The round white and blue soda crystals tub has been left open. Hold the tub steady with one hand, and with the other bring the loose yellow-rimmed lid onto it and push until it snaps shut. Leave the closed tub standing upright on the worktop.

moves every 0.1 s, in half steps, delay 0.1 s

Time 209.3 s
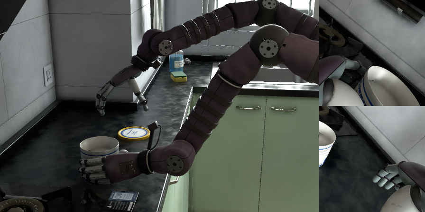C518 R471621598498600496403497475114t515469634i521615637m504615637r488616633l471616615e587543615 L458637539444531577581501558100t515519639i521403641m504404641r488405636l472407621e566551512

R528554608
R525564594
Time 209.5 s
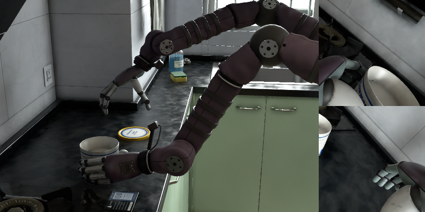C518 R473623606498600496403497475114t515469634i521615637m504615637r488616633l471616615e588545619 L458637539444531577581501558100t515519639i521403641m504404641r488405636l472407621e566551512

R520568575
R514566550
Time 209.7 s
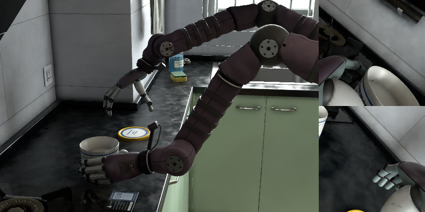C518 R475628615499600496403498474114t515469634i521615637m504615637r488616633l471616615e589548623 L458637539444531577581501558100t515519639i521403641m504404641r488405636l472407621e566551512

R508560529
R506542513
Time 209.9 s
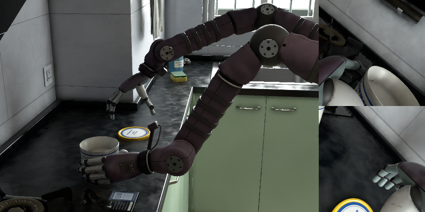C518 R476634619499600496403498474114t515469634i521615637m504615637r488616633l471616615e589551626 L458637539444531577581501558100t515519639i521403641m504404641r488405636l472407621e566551512

hold
hold
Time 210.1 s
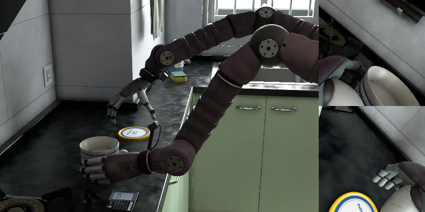C518 R476638621499600496403498474114t515469634i521615637m504615637r488616633l471616615e589553627 L458637539444531577581501558100t515519639i521403641m504404641r488405636l472407621e566551512

hold
R501500498
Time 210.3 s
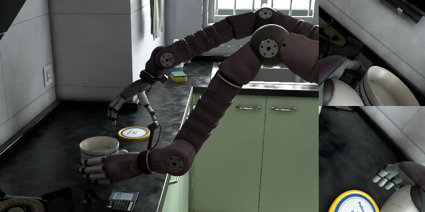C518 R476639621499600496403498475114t515469634i521615637m504615637r488616633l471616615e589553627 L458637539444531577581501558100t515519639i521403641m504404641r488405636l472407621e566551512

hold
Lt498484504m501509499r499505501
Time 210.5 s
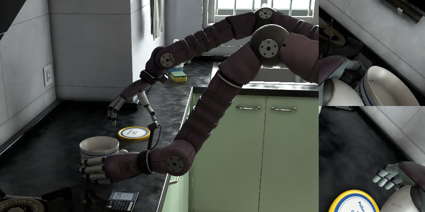C518 R476639621499600496403498475114t515469634i521615637m504615637r488616633l471616615e589553627 L458637539444531577581501558100t515519639i521403641m504404641r488405636l472407621e566551512

R501500498
R503516499
